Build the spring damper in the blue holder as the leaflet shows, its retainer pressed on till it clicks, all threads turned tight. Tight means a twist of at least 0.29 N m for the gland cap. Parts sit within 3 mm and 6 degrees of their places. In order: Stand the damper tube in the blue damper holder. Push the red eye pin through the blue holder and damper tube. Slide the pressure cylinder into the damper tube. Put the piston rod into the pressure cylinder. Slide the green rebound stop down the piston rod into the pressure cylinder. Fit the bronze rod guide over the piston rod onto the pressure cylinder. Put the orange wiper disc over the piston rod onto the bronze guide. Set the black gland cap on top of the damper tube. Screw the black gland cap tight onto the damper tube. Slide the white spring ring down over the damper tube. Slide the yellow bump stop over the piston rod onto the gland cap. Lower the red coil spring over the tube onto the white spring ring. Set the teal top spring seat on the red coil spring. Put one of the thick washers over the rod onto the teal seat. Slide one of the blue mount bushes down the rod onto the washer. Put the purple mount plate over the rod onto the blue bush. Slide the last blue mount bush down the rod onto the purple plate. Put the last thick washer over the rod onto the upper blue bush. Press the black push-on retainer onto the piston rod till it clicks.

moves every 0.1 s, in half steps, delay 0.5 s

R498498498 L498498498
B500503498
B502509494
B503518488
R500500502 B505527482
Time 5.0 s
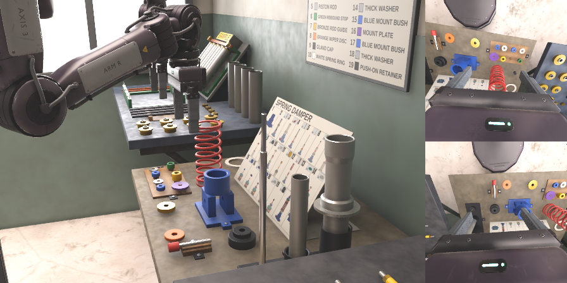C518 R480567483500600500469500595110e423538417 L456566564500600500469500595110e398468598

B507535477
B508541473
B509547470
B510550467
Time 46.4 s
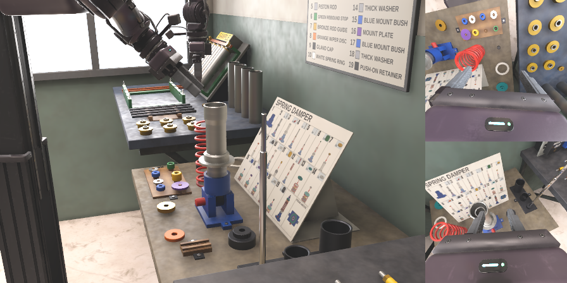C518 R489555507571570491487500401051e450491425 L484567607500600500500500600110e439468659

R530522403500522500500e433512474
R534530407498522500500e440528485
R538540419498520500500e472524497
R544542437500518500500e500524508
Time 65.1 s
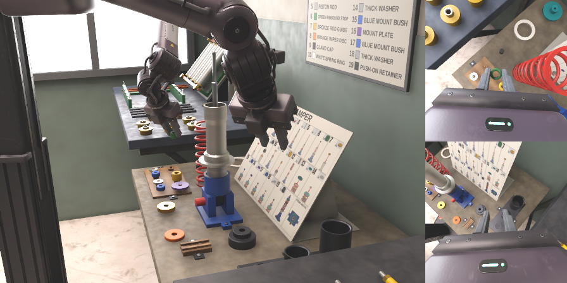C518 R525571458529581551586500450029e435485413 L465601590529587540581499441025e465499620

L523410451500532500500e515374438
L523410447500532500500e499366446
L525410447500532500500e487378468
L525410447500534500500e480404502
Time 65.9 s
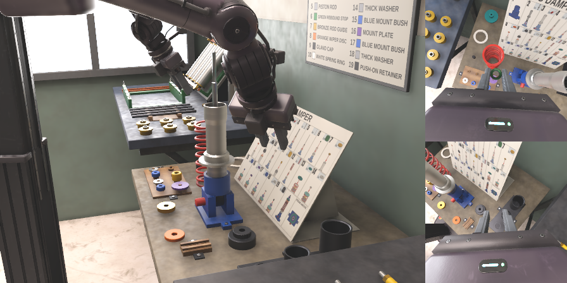C518 R525571458529581551586500450029e435485413 L478561566546587521542500409025e479448591

L530426435498534500500
L534444427500536500500
L538468423500534500500
L536490425498532500500
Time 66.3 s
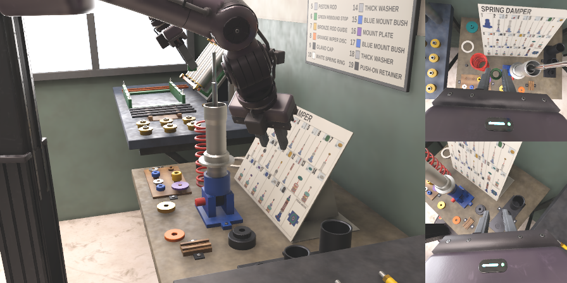C518 R525571458529581551586500450029e435485413 L484541553549587509517501402025e474432597

L529504441498524500500e514526488
L519508460498516498500
L506506482
L498500498500502500500
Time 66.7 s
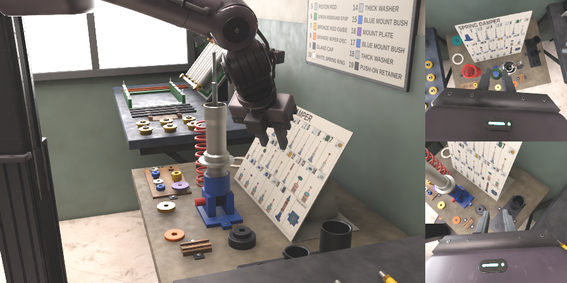C518 R525571458529581551586500450029e435485413 L491527538549587496490500400025e471426600

hold
hold
hold
hold
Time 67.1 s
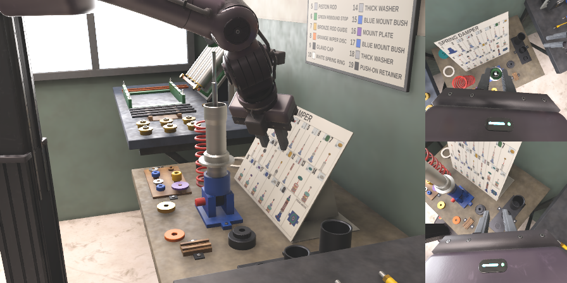C518 R525571458529581551586500450029e435485413 L497528526548587487474500403025e473430597

hold
hold
hold
hold
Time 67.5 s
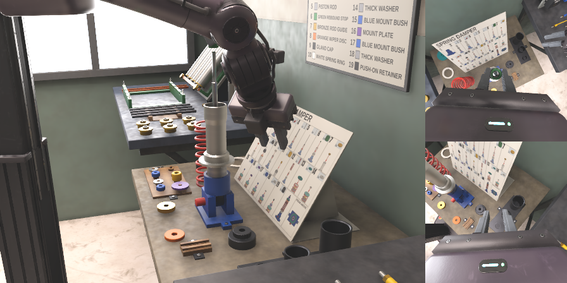C518 R525571458530581551586500450029e435485413 L497528525548587487474500403025e473430597

hold
L496498504
hold
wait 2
L498510502
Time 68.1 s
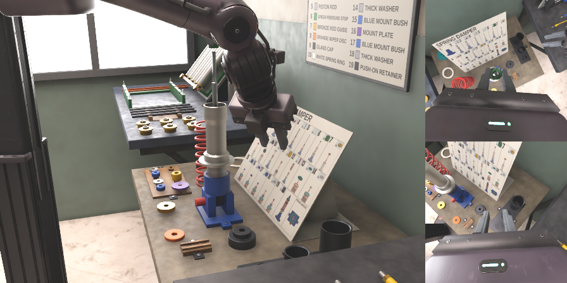C518 R525571458529581551586500450029e435485413 L497528526548587487474500403025e473430597

L498522502498500498500
L498536502
L496550502
L496564502
L498572502
L496566502
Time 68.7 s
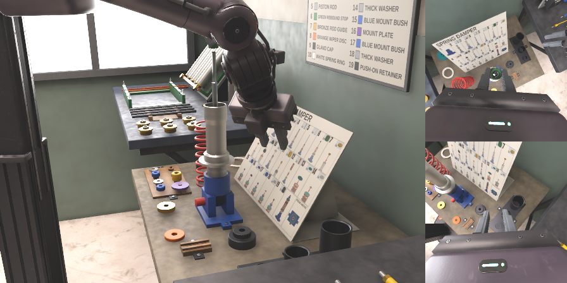C518 R525571458529581551586500450029e435485413 L497530526548587487474500403025e474431597

L496558504e510534482
L496560504
L496562502
L498554502
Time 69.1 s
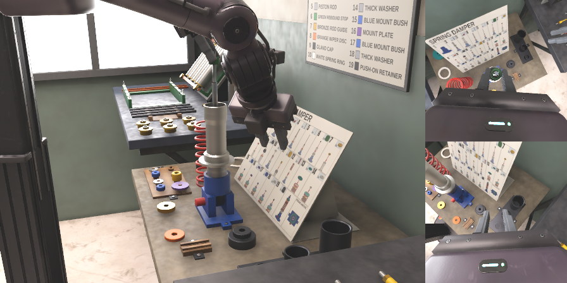C518 R525571458529581551586500450029e435485413 L497542526548586487474500403025e477440593

L498538502
L498518504
hold
L496498502
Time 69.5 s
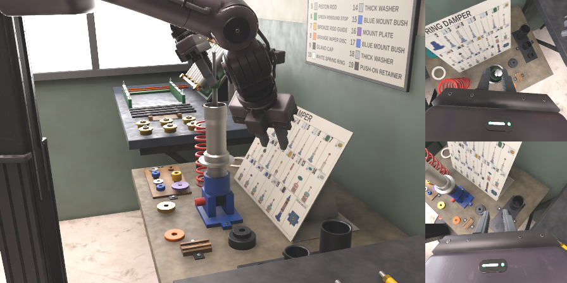C518 R525571458529581551586500450029e435485413 L497557526549586487474500403025e480449589

hold
hold
hold
L500498502
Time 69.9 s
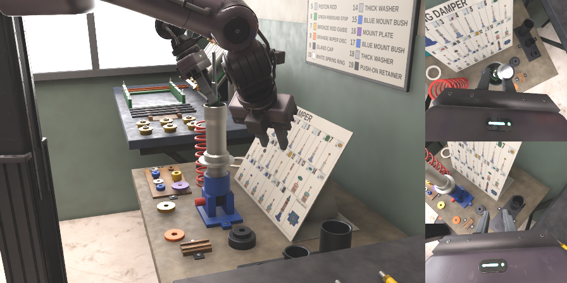C518 R525571458529581551586500450029e435485413 L497564526549586487474500403025e480453589

hold
hold
hold
L498498502500500500516
hold
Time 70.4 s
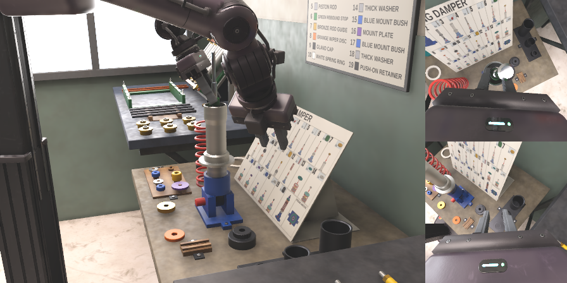C518 R525571458529581551586500450029e435485413 L497564526549586487474500403025e480453588

hold
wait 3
L488492504
L474480507
L454470513
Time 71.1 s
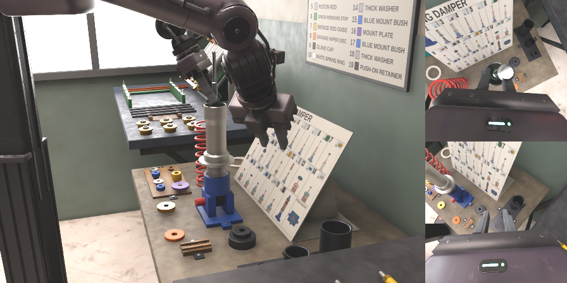C518 R525571458529581551586500450029e435485413 L497564526548586487474500403028e480452588

L434468518500502500500e496480496
L429492520500504500500
L438538517500506500500
L448576513502508500525
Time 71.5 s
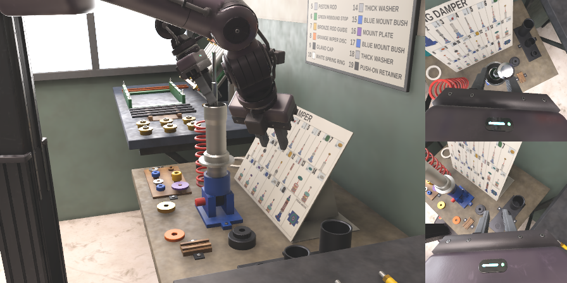C518 R525571458529581551586500450029e435485413 L496563526548586487474500403041e480451589

L456588511502508500500
L460590509500510500500e504574490
L460590509498510500500e502586516
L458588511498510500500e491594530
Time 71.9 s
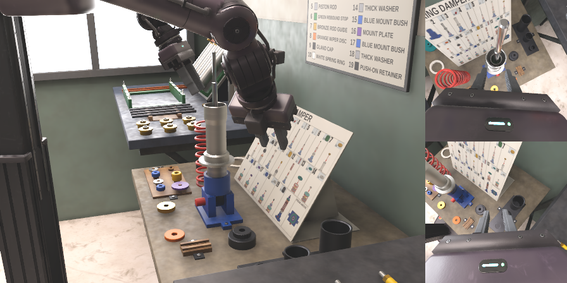C518 R525571458529581551586500450029e435485413 L482560529548586485472499404041e480452587

L458588513500508500500e487590530
L460590511500508500500e482580518
L462590509500510500500e480570508
L464590505500510500500e474572515
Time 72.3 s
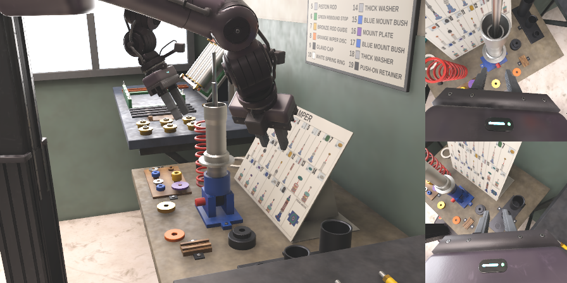C518 R525571458529581551586500450029e435485413 L473580531547587483465500406041e480470585

L466592503498510500500e461586537
L474590507498510500500e453584543
L484584508498510500500e453572529
L492570500498508500500e460556513
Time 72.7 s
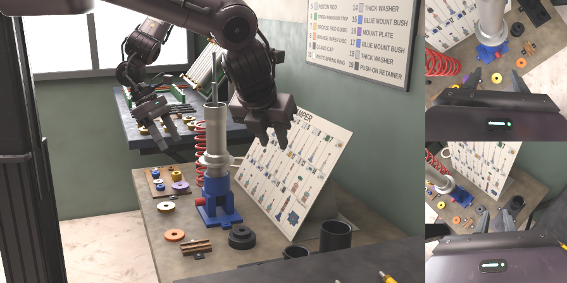C518 R525571458529581551586500450029e435485413 L464600533546587480459500409066e476489589

L500552496e468540507
L504530496498502502500e480522506
Le492508504
L500500502500502500500
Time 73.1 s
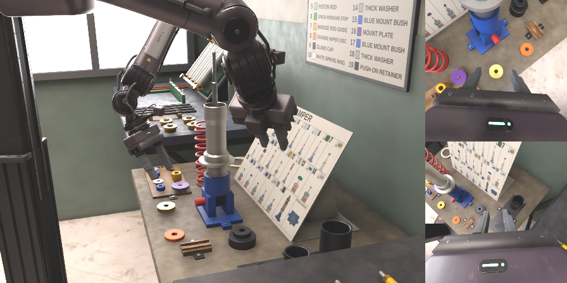C518 R525571458529581551586500450029e435485413 L458621534544587477453501412066e467507596

hold
hold
hold
hold
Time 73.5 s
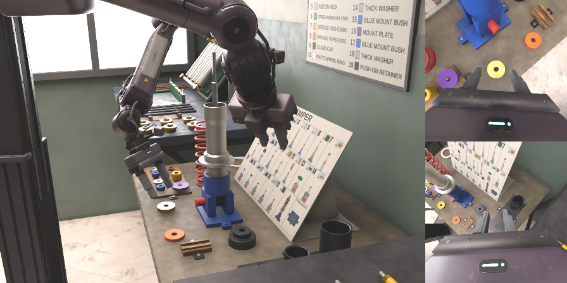C518 R525571458529581551586500450029e435485413 L458631534543587475450500413066e462513597

L506520496e486516500
L512540490e470532499
L510542492e464536497
L508536496e468530497
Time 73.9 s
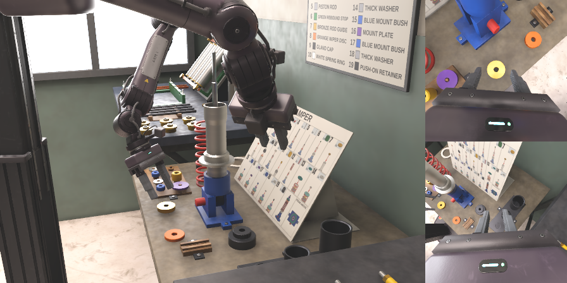C518 R525571458529581551586500450029e435485413 L458631534543587475450500414066e462513597

L504522500e480518498
hold
hold
L500498502498500500472
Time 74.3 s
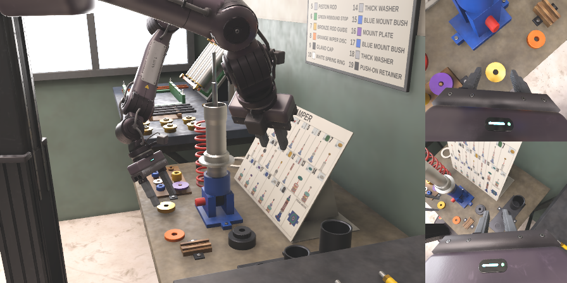C518 R525571458529581551586500450029e435485413 L461638532543587475450500414066e457518597

hold
hold
hold
hold
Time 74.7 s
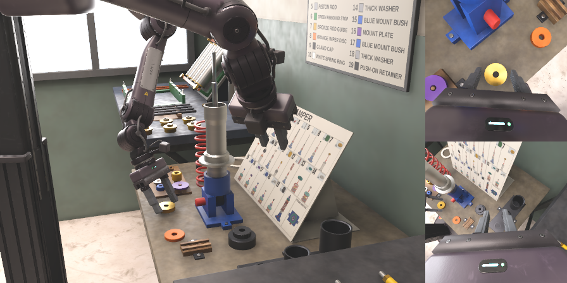C518 R525571458529581551586500450029e435485413 L461641532543587475450500414066e454520597

hold
hold
hold
L498478502e506494516
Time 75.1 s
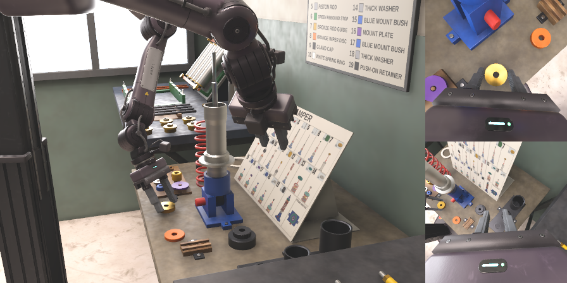C518 R525571458529581551586500450029e435485413 L461640532543587474450499414051e454520597

L498454502e509488538
L502430500500504500500e509482558
L504412498500508498500e506476568
L510402498500510498500e517464562
L512400498500512500500
L516398496500512500500
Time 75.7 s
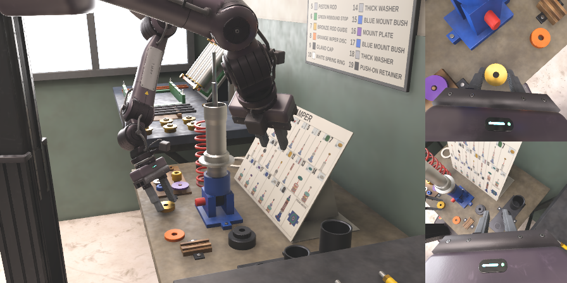C518 R525571458529581551586500450029e435485413 L461637532543587475450500414051e455519601

L514396496500512500500
L512398496500512500500
L512398498500510500500
L514398498500510500500
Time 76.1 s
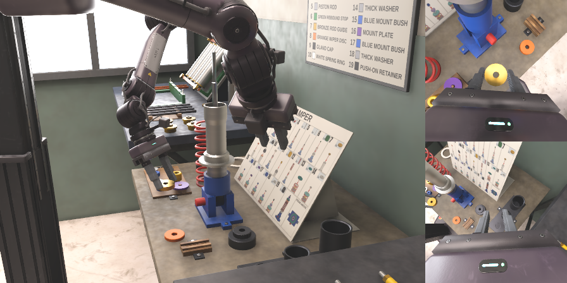C518 R525571458529581551586500450029e435485413 L463618531541587472444500417051e459511615

L514398498500510498500
L512398498500510500500
L514398498500512500500e510472510
L514400498500512500500e520466498
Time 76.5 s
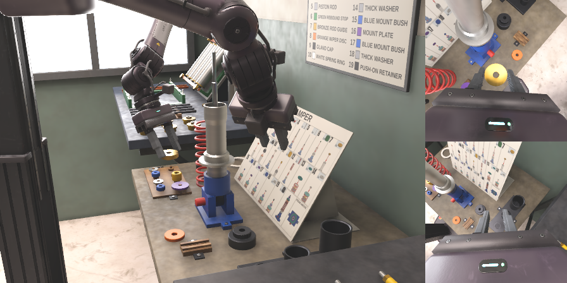C518 R525571458529581551586500450029e435485413 L466595530538587469437500423051e461501625

L514398498500510500500e526462491
L514398498500510500500e532450485
L512398498500510500500e536432485
L514398498500510502500e530428487
